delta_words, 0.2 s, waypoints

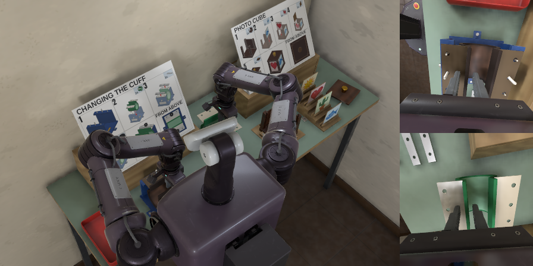R 126 1452 1258, 0 100 0, -57 0 82, 25. L -74 1442 932, 0 100 0, -63 0 78, 26. Base. Camera 1572, 2 77 64, 100 -2 0

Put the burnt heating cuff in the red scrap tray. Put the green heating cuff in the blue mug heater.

R up 1 away 1 close 25 L near 1 tipaway 0 close 26
